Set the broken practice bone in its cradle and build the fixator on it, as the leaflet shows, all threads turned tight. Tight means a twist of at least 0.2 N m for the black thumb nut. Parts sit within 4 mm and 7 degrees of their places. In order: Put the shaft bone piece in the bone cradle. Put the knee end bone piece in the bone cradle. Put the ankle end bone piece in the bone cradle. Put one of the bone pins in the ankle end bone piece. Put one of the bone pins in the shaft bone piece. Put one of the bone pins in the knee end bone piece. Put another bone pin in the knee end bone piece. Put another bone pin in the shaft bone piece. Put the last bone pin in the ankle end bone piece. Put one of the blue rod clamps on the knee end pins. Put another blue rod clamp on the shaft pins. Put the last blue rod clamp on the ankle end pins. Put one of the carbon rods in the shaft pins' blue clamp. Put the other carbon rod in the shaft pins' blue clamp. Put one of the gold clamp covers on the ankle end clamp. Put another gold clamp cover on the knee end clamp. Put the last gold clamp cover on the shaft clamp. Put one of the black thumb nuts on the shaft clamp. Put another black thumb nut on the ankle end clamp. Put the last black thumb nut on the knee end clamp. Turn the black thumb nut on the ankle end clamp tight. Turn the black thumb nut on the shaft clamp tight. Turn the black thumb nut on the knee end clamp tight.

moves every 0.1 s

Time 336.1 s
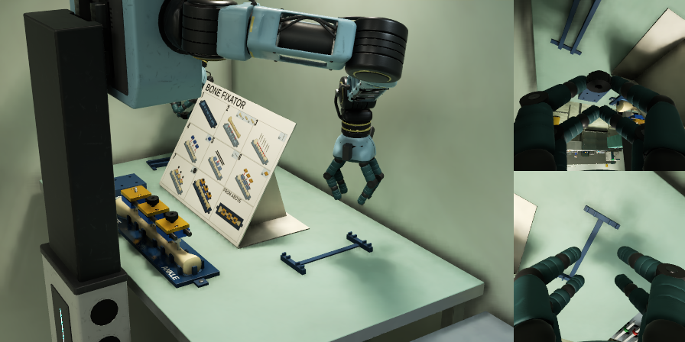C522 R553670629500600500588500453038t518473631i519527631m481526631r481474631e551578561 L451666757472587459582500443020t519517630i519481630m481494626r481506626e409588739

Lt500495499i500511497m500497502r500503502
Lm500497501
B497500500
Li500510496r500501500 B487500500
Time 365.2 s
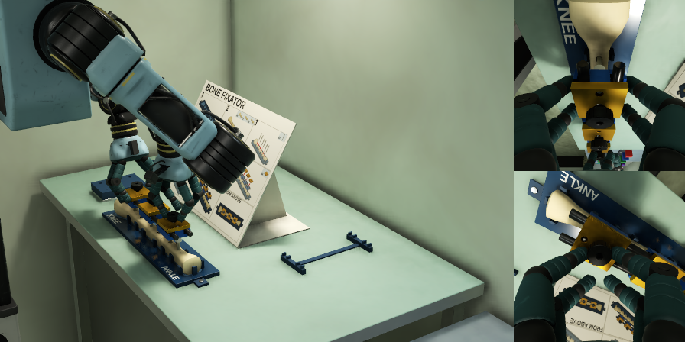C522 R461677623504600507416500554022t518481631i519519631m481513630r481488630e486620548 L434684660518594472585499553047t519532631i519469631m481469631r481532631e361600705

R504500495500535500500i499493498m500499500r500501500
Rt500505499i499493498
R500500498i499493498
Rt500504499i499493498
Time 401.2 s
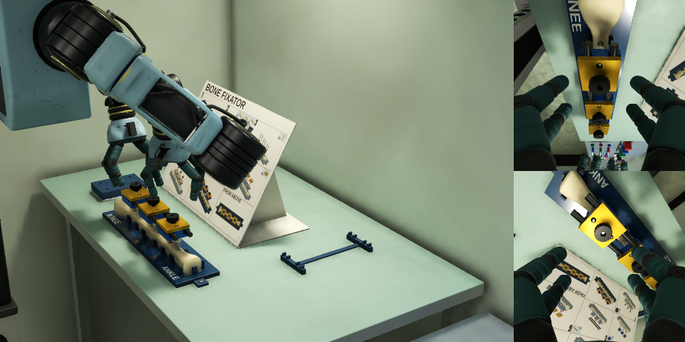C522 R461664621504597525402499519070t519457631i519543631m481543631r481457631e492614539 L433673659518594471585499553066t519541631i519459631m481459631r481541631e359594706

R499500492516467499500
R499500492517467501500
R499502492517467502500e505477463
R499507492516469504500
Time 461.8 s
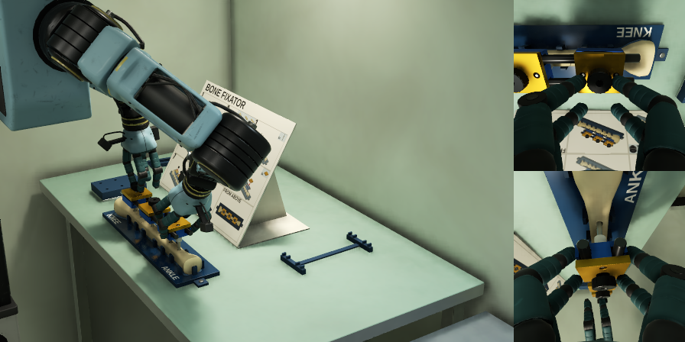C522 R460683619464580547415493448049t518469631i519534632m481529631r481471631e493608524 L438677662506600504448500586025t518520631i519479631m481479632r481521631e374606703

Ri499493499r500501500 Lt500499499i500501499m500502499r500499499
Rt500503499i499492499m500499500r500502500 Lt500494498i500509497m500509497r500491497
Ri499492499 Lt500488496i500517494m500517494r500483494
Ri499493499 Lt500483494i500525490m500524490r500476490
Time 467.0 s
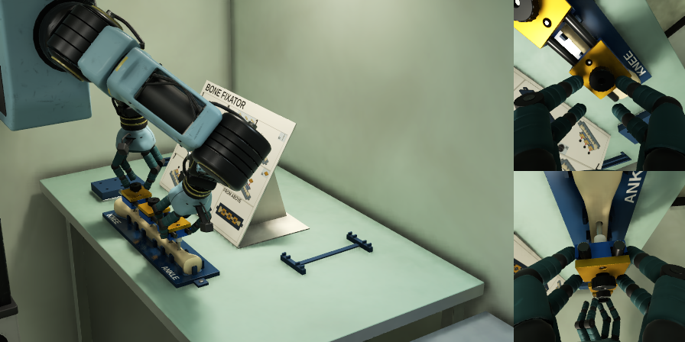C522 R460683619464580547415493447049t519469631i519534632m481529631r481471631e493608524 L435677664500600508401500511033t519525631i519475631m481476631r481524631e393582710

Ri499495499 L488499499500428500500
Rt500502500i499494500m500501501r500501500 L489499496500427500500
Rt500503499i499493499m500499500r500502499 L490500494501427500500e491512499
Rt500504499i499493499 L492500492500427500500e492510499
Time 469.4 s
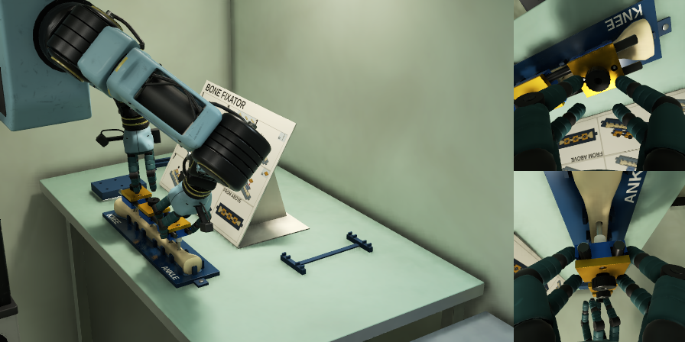C522 R460683619464580547415493447049t519469631i519534631m481529631r481471631e493608524 L438677660507600502478500597033t519525631i519475631m481476631r481524631e375604705

Ri499495499 L497501506501455500500
Ri499494499r500501500 L498501503500474500500
Rt500503499i499493499m500499500r500502499
Ri499493499 L499500500500497500500
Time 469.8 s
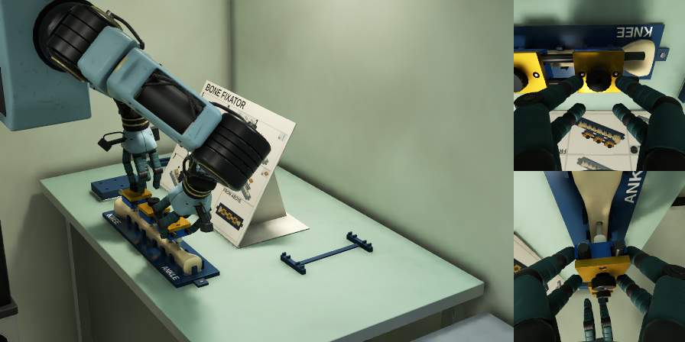C522 R460683619464580547415493448049t519469631i519534631m481529631r481471631e493608524 L438677662506600504449500586033t519525631i519475631m481476631r481524631e374606703

Ri499493499
Ri499493499 L499499499
Rt500504500i499491499m500498500r500503500
Rt500505500i499490499m500496500r500504500 Lt500495500i500505500m500505500r500495500
Ri499490499 L499500498
Rt500504499i499491499m500498500r500503500 L498500497i500505500
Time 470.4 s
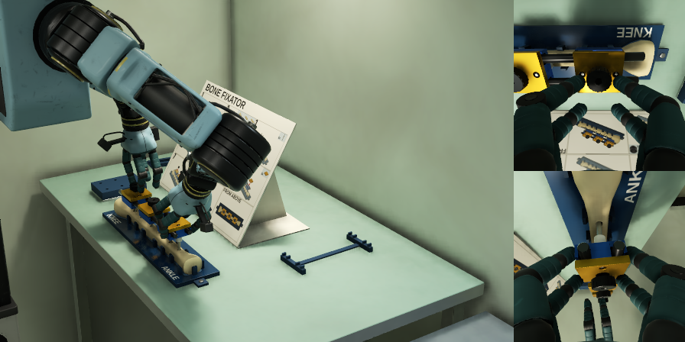C522 R460683619464580547415493447048t519469631i519534631m481528631r481472631e493608524 L438677662506600504449500586027t519521631i519478631m481478631r481521631e374606703

Rt500503499i499493499m500499500r500501500 Li500502500
Ri499494499m499500500r500500501 L498500498500502500500t500494498i500510497m500509497r500491497
Rt500502500i499495500m500501500r500499500 L500500497500513500500t500485494i500522491m500522491r500479491
Ri499495500 L501499495500527500500t500481492i500528487m500527487r500473487
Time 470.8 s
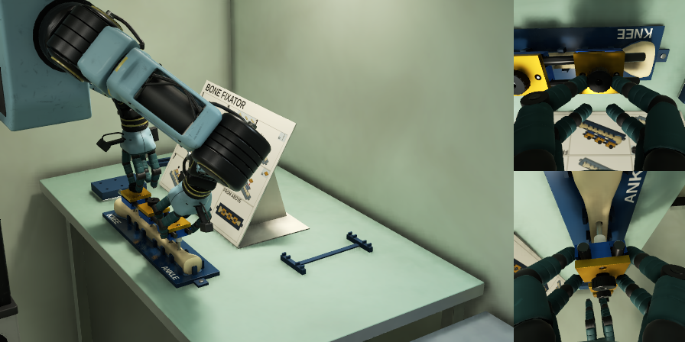C522 R460683619464580547415493447049t519469631i519534631m481529631r481471631e493608524 L438677661506600504452500588020t519518630i519482630m481487629r481513629e374606703

Ri499494500 L501499493500545500500t500483493i500525488m500519490r500481490e506492505
Rt500503500i499493499m500499500r500502500 L501499490500559500500t500485494i500524489m500510495r500489495e507489507
Ri499493499 L499499490500568500500t500486495i500522490m500509496r500491496
Ri499493499 L497499489500572500500
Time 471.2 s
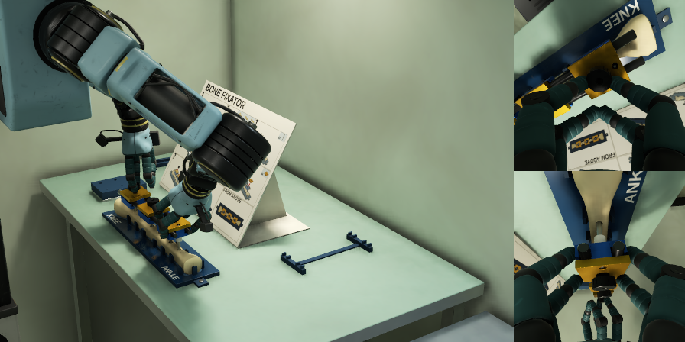C522 R460683619464580547415493447049t518469631i519534631m481529631r481472631e493608524 L438677658508600500509499600019t519517630i519482630m481494626r481506626e376604705

Ri499494499 L495499490500573500500t500487496i500520492m500507497r500493497
Rt500502499i499494499m500501500r500500499 L493499491500573500500t500489497i500519493m500506498r500494498
Ri499495499 L491499492499573500500i500518493m500505498r500495498e508488505
Rt500501500i499495500r500499500 L490500494500573500500t500491497i500516494m500503499r500497499e509488505
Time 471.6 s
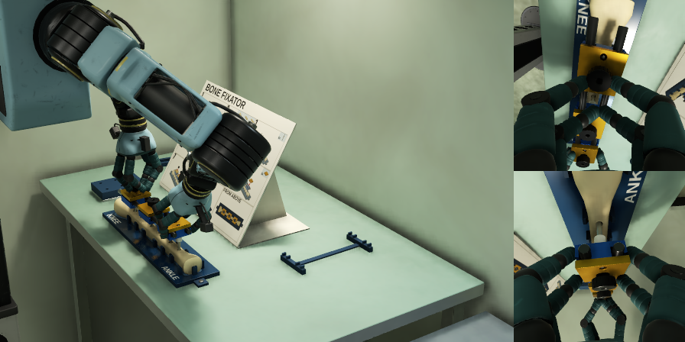C522 R460683619464580547415493448049t518469631i519534631m481529631r481471631e493608524 L436677655505600494581500559019t519517630i519482631m481494627r481506627e378601706

Rt500503500i499493499m500499500r500501500 L489500497500573500500t500492498i500514495m500501500r500499500e509488505
Rt500506499i499489498m500495499r500505499 L489500499500574500500t500494498i500511496m500499501r500501501e509489504
Ri499489498r500507499 L489499501500574500500i500510497m500498501r500502501
Rt500505499i499490498r500505499 L490500503500573500500t500495498i500508497m500496501r500504501
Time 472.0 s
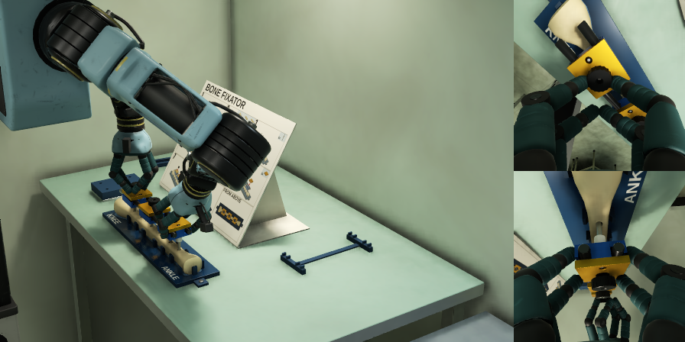C522 R460683619464580547415493448048t518470631i519534631m481528630r481472630e493608524 L433677654499600492598500479020t519518631i519482631m481492628r481507628e381597708

Rt500504500i499492499m500498500r500503500 L490500505500573500500t500496499i500507498m500496501r500504501
Rt500503500i499493499m500499500r500501500 L491500507500573500500i500506498m500496501r500504501
Ri499493499 L493500508500573501500t500495499i500509497m500499500r500500501
Rt500503499i499494499m499500500r500501500 L495500510500573500500t500493498i500511496m500503499r500497499e511488503
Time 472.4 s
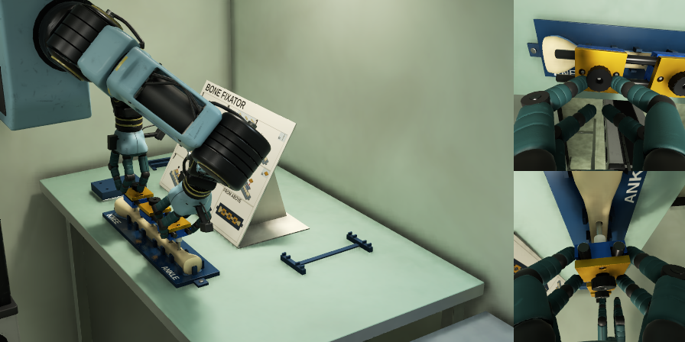C522 R460683619464580547415493448048t518469631i519534631m481528630r481472631e493608524 L430677657493600496549500413020t519518631i519482631m481489629r481511629e383594709

Ri499494499m500501500r500499500 L498500510500573500500i500512496e512487503
Rt500502500i499494500 L500499510500574500500i500511496e512486503
Rt500503500i499493500m499499501r500501500 L502500510500574500500t500495499i500510497m500501500r500500499
Rt500505499i499490499m499497500r500504499 L504500509500573500500i500509498m500499501r500502501
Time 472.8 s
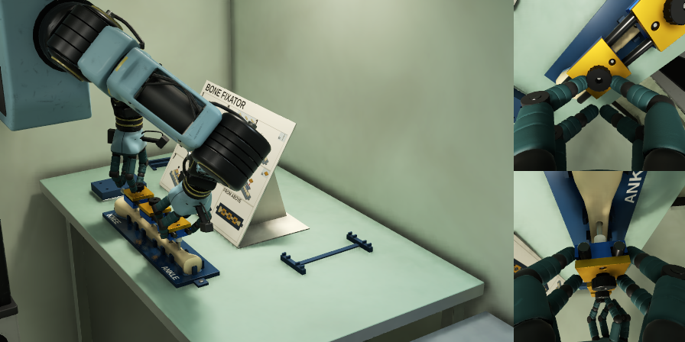C522 R460683619464580547415493448049t518469631i519534631m481529630r481471631e493608524 L430677661493600502467500406020t519517631i519482631m481492628r481508628e387589710

Ri499490499m499496500r500505499 L506500508500573500500t499496499i500508498m500497501
Ri499491499m499497500r500504500 L508500506501573500500i500507498r500503502
Rt500503500i499492499m499499500r500501500 L509500504501573500500t500498499i501506498m500496501r500503501
Ri499493499 L510500502500573500500i501505498m500496501r500504501e515485500
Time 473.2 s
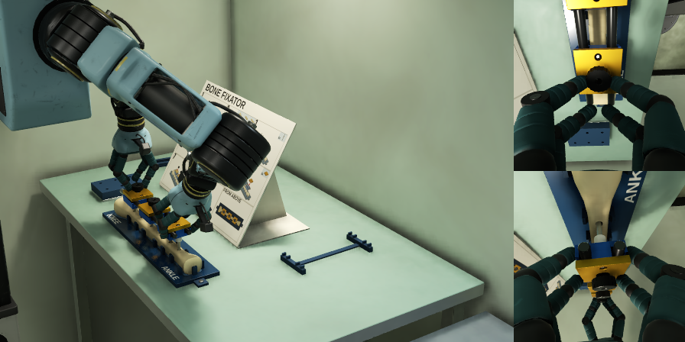C522 R460683619464580547415493447048t518470631i519534631m481528631r481472631e493608524 L432677663497600507408500462020t518518631i519481631m481489629r481511629e390586710

Rt500502500i499494499m499500500r500499500 L511500500500573500500t500498500
Ri499494499m499501500 L511500498500572500500t500496499i500507498m500501500r500499500
Rt500502500i499495499 L509500497501565500500t500492498i500512497m500506498r500494498
Ri499494499r500501500 L507500496501555500500t500491497i500512496m500507497r500493497
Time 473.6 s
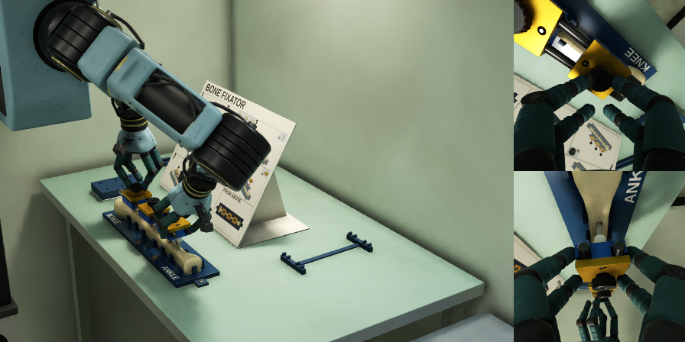C522 R460683619464580547415493447049t518469631i519534631m481529631r481471631e493608524 L436677663503600507409500542020t519518631i519482631m481488629r481512629e395581710

Rt500503500i499493499m499499500r500502500 L504500497500536500500m500506498r500494498
Rt500504499i499492499m499498500r500503500 Lt500493498i500510497m500501500r500499500
Ri499492499m499498500 L500500499500506500500t500495498i501508497m500498501r500502501
Rt500503499i499493499m499499500r500501500 Lt500496499i501506498m500496502r500504502
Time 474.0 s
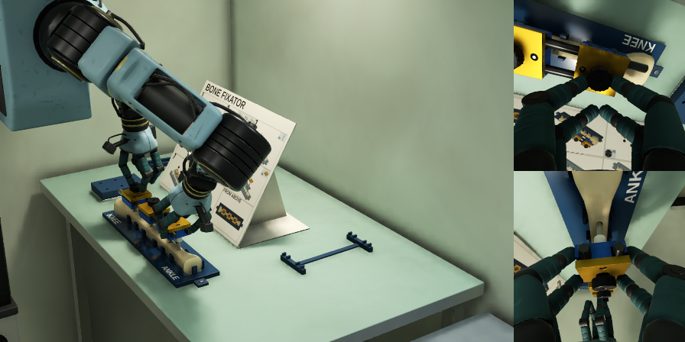C522 R460683619464580547415493448048t518470631i519534631m481529631r481472631e493608524 L437677663505600506427500568019t519518631i519482631m481492628r481508628e397579709

Rt500502500i499494499m499500500 Lt500497500i501505499m500495502r500505502
Ri499494499m499500500r500499500 Li501505499m500495502r500505502
Ri499494499m499500500r500500499 Lt500498499i500502499m500499500r500501500
Rt500503500i499493500m499499500r500501500 L499499500t500500499i500501500m500503499r500497499
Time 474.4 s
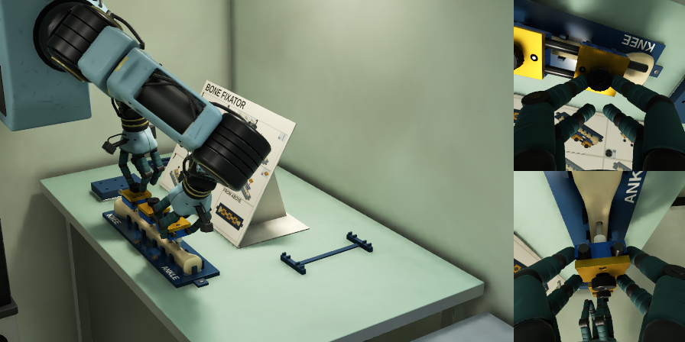C522 R460683619464580547415493448049t518469631i519534631m481529631r481471631e493608524 L437677662505600506427500568021t519518631i519482631m481487630r481512630e397579709

Ri499493499m499499500 Lt500502500i500498500m500501499r500499499
Rt500504499i499492499m499498500r500503500 Lt500504500i500496500m500498499r500502499
Ri499492499m499499500 L498499500500493500500t500506500i500493500m500491501r500510501
Rt500503499i499493499m499500500r500501499 L497499501500481500500i500495500m500489502r500511502
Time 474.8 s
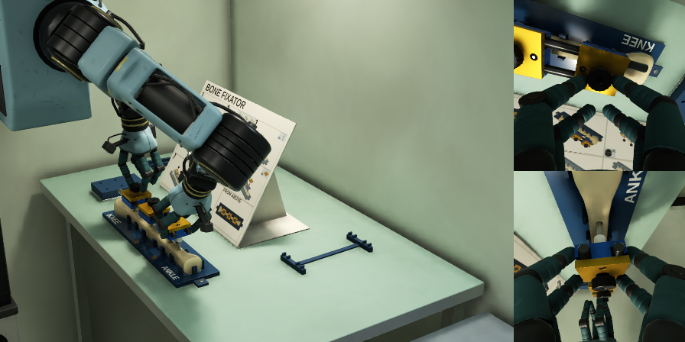C522 R460683619464580547415493448048t518469631i519534631m481528631r481472631e493608524 L437677663505600506426500567028t519522631i519478631m481487629r481513629e397579709

Rt500502500i499494499m499500500 L494499502500463500500t500502500i500497500m500490502r500510502
Ri499494499m499500500 L492499502500447500500r500507501
Rt500504500i499492499m499499500r500502500 L490499502500435500500m500496501
Rt500505499i499491499m499497500r500504500 L489498500500430500500e488512501
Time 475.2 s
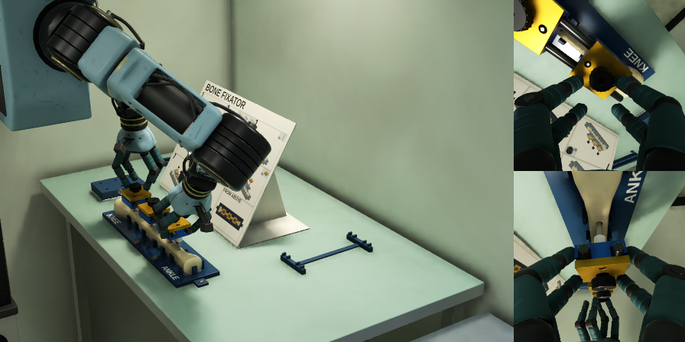C522 R460683619464580547415493448049t518469631i519534631m481528631r481472630e493608524 L435677663501600508402500521033t519524631i519475631m481477631r481523631e393582710

Ri499490499m499497500 L488499498500428500500e489512500
Ri499491499m499497500r500503500 L488499496500427500500m500499500e489511500
Rt500503500i499492499m499498500r500501500 L489500494500427500500m500499500
Ri499493499m499500500 L491500492500427500500
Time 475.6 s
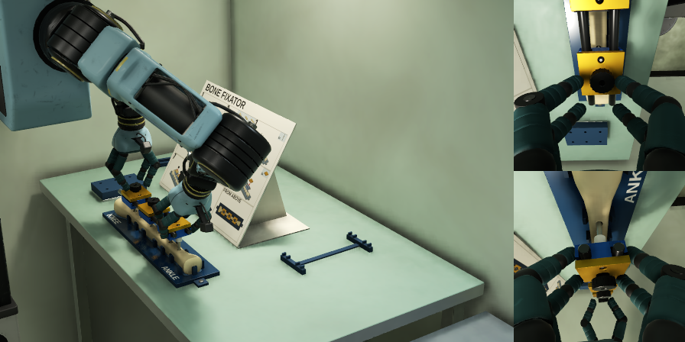C522 R460683619464580547415493447048t518470631i519534631m481528631r481472631e493608524 L431677663495600506419499441033t519524631i519475631m481476631r481524631e389586710

Rt500502500i499494499m499500500r500499500 L493500491500427500500
Ri499495500m499501500 L495500490500427500500
Ri499495499 L497500489500427500500
Ri499494499 L499500489500427500500e493509498
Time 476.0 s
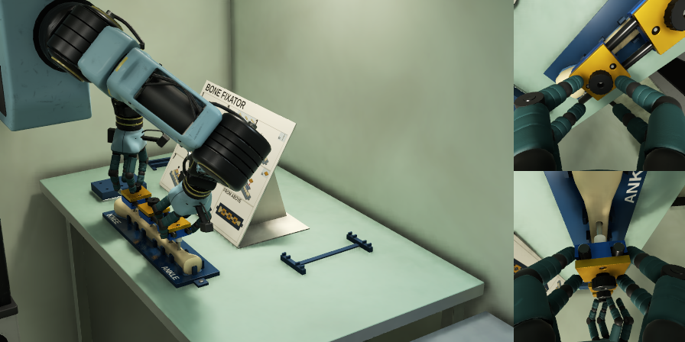C522 R460683619464580547415493448049t518469631i519534631m481529631r481471631e493608524 L430677659492600500490499400033t519524631i519475631m481476631r481524631e385591709

Rt500503499i499493499m499499500r500502500 L501500489500427500500
Rt500504499i499492499m499498500r500503500 L504499489500427500500
Ri499492499m499498500 L506499490500427500500
Ri499492499m499498500 L507499492500427500500
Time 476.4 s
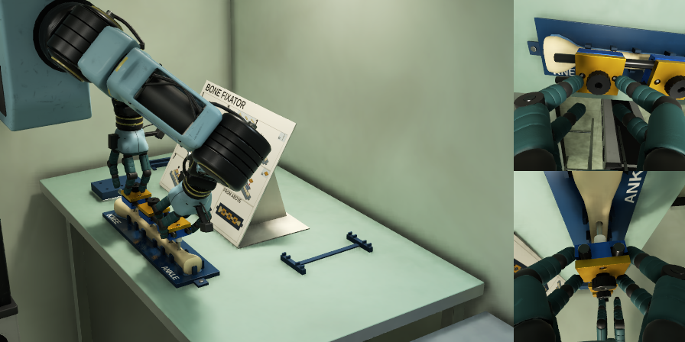C522 R460683619464580547415493447048t518469631i519534631m481529631r481472631e493608524 L431677656494600494568500427033t519524631i519475631m481476631r481524631e383594709

Rt500503500i499492499m499499500r500501500 L508500494500427500500
Ri499493499m499499500 L509500497500427500500
Ri499493499m499499500 L510500499500427500500e494508497
Rt500503500i499493500 L510500501500427500500
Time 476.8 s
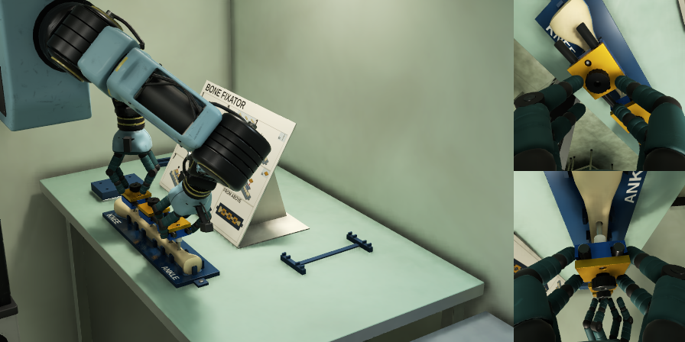C522 R460683619464580547415493447049t518469631i519534631m481529631r481472631e493608524 L434677654500600492600500502033t519524631i519475631m481476631r481524631e380598707

Ri499494500m499500501 L509500503500427500500
Rt500502500i499494500r500500499 L508500505500427500500
Ri499494499m499501500r500499500 L507500507500427500500
Ri499495499 L505500508500427500500e494509496
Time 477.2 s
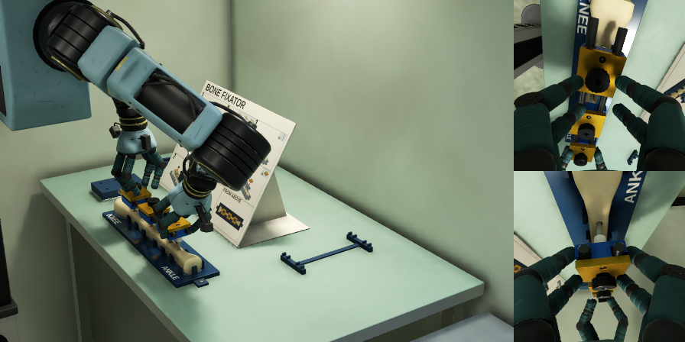C522 R460683619464580547415493447049t518469631i519534632m481529631r481471631e493608524 L437677656506600495565500576033t519524631i519475631m481476631r481524631e378601706

Rt500501500 L503500509500427500500e495508496
Ri499495499 L501501510500427500500
Rt500503499i499494499m499500500r500501500 L499501509500431500500
Rt500504499i499493499m499499500r500503499 L498501508501439500500
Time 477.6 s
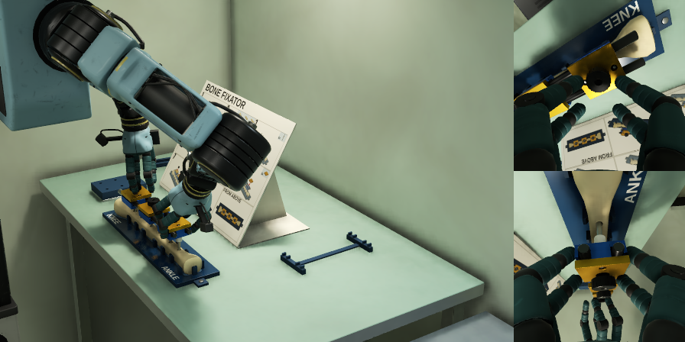C522 R460683619464580547415493448049t518469631i519534631m481529630r481471631e493608524 L438677659508600501487500599033t519524631i519475631m481476631r481524631e375604705

Ri499492499m499498500 L497501506501454500500
Ri499492499 L498500503
Ri499492499r500502500 L499500501500489499500
Ri499492499
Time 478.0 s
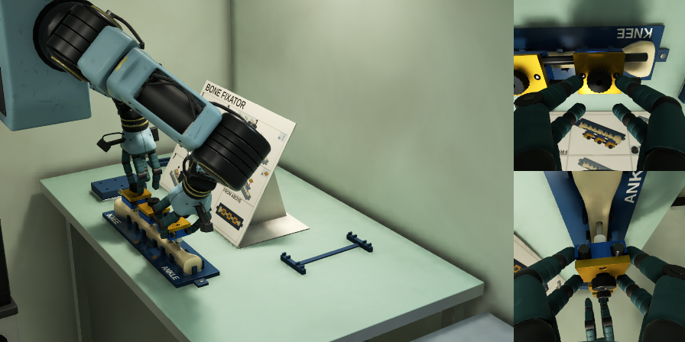C522 R460683619464580547415493447048t518469631i519534631m481528631r481472630e493608524 L438677661506600504449500586033t519524631i519475631m481476631r481524631e374606703

hold
L499500499500500500500
Rt500503500i499493500m499499500r500501500 Lt500495500i500505500m500505500r500496500
Ri499493500
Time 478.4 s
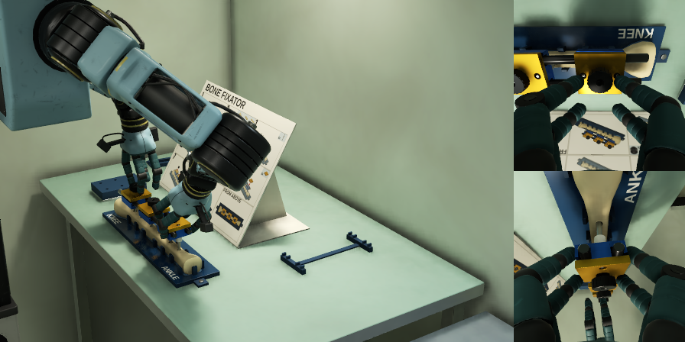C522 R460683619464580547415493447049t518469631i519534631m481528631r481472631e493608524 L438677661507600504448500586029t519522631i519477631m481477631r481523631e374606703

Ri499494499m499500500 L498500499t500495500i500505500m500505500
Ri499494499m499500500 Lt500496500i500505500m500504500r500496500
Rt500502499i499494499r500499500 L498500498500502500500t500498499i500503499m500503499r500498499
Ri499494499m499501500 L500499497500513500500t500491497i500515495m500514495r500487496
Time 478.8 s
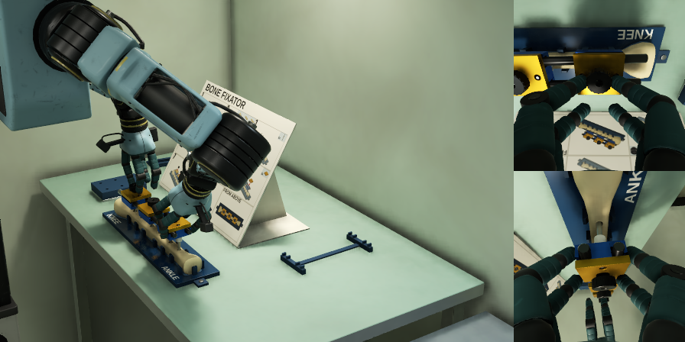C522 R460683619464580547415493448049t518469631i519534631m481529630r481471631e493608524 L437677661507600504449500586022t519519631i519480631m481482631r481519630e374606703

Ri499495499m499501500 L501499495500527500500t500484493i500525489m500524489r500477490
Rt500504500i499492499m499498500r500503500 L502499493500545500500t500483493i500526488m500523489r500477490e507492505
Rt500506499i499489498m499495499r500507499 L501500491500560500500t500483493m500515493r500485493e508490506
Rt500507499i499487498m499493499r500508498 L499499490500569500500t500486495i500522491m500507497r500492497e509488506
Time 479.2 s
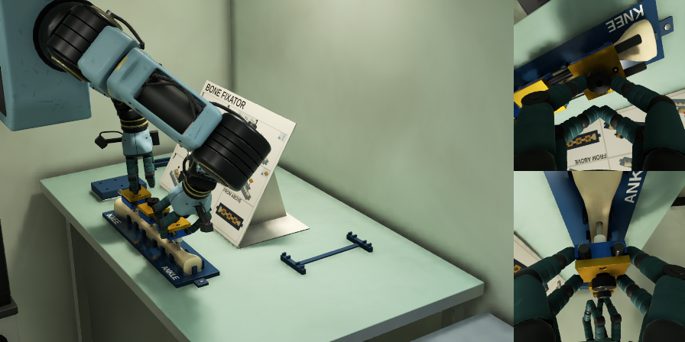C522 R460683619464580547415493447048t518470631i519534631m481528630r481472631e493608524 L438678659508600500500500600019t519517630i519482631m481495626r481506626e376604704

Rt500506499i499488498m499494499r500506499 L497499490500572500500t500488496i500519492m500505498r500495498e508489506
Rt500504500i499490499m499496500r500503500 L495499490500573500500t500489497i500517493m500503499r500497499e508490505
Ri499492499m499498500r500501500 L493499491500573500500t500490497i500516494m500502499r500498499e508490505
Rt500503500i499493499m499499500r500501500 L491499492500573500500t500491498i500514495m500501500r500499500e508490504
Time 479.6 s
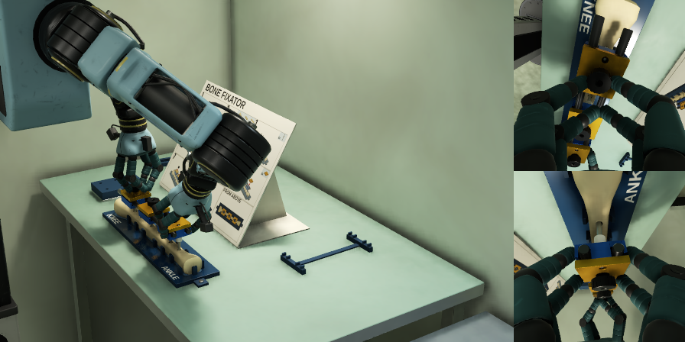C522 R460683619464580547415493448048t518469631i519534631m481528631r481472631e493608524 L437677655505600494574500567020t519518631i519482631m481494627r481507627e378601706

Rt500503500i499494500m499500501r500501500 L490500494500573500500t500492498i500512496m500499501r500501501e508490504
Rt500502500i499495500m499501501r500499500 L490500497500573500500t500493498i500511496m500498501r500502501e508490504
Ri499495500 L489500499500573500500t500494498i500509497m500497501r500503501e508490504
Rt500501500i499495500 L489500501500573500500t499495499i500507498m500495502r500505502e509489504
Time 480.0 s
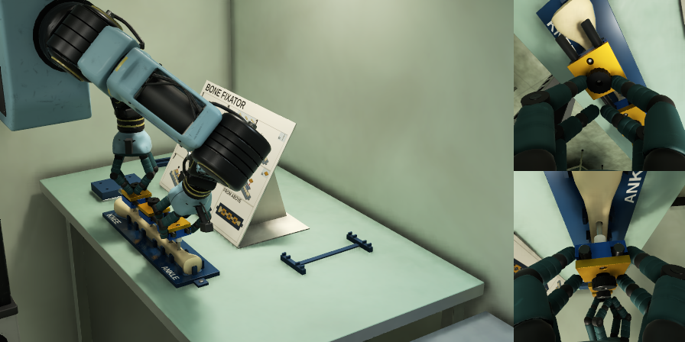C522 R460683619464580547415493447049t518469631i519534631m481529631r481471631e493608524 L433678654500600492599500489021t519518631i519481631m481492628r481510628e381597708

Rm500501500 L489499503500573500500t499496499i500506498m500495502r500505502
L491499505500573500500
Ri499495499 L492500507500573500500t500496499m500497501r500503501
Ri499495499 L494500509500573500500r500501500
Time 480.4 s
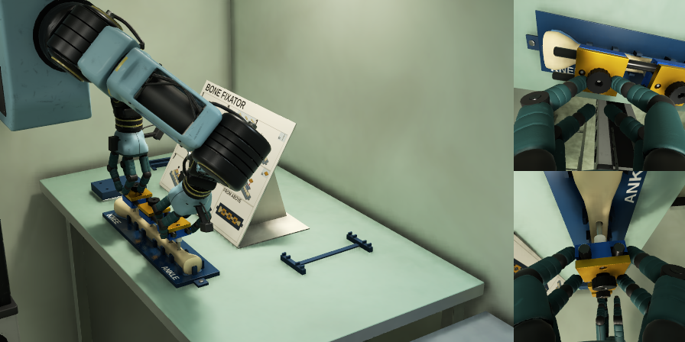C522 R460683619464580547415493448049t518469631i519534632m481529631r481471631e493608524 L430678656494600495558500419021t518518631i519481631m481488629r481514630e383594709

Ri499495499 L495500510500573500500i500507498m500499500
L497500510500574500500t500495499i500508498m500501500r500499500e512488502
Rt500502500i499494500r500501500 L499500510500574501500i500509497m500502499r500498499
Ri499494500m499500500 L502500510500574500500t500495498
